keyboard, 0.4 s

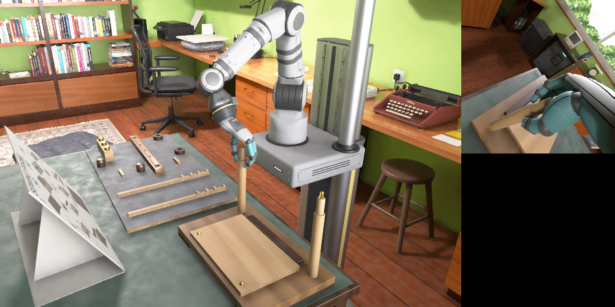R 30 431 892, -1 100 1, 72 1 -70, 26, tips 13 20 104, 20 59 105, 5 59 105. Base. Camera 620, 0 42 91, 100 0 0

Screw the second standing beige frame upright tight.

> q45 x1 thumb 0 1 0 index 0 -1 0 middle 0 -1 0
